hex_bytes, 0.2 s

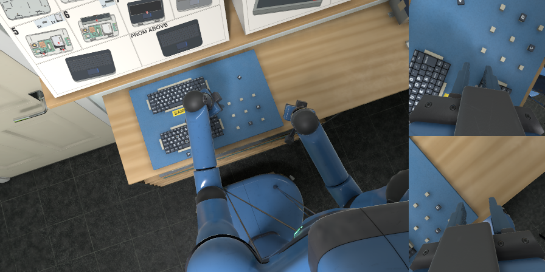R 308 1229 315, 9 90 42, 98 0 -21, 45. L 27 1269 349, 35 91 22, 54 0 -84, 28. Base. Camera 1342, -2 98 17, 100 2 0

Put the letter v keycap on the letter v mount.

800800800800800800848A6270693388F80F6D0B3B800800800
